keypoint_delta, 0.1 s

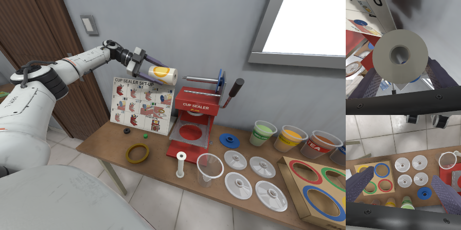R 333 85 91, 0 100 0, -83 0 56, 128. L -49 196 596, 90 45 2, 29 -61 74, 80. Base. Head 34 37. Camera 521, 0 60 80, 100 0 0

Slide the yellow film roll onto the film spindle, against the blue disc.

R500500499 L500499499496505498507489507
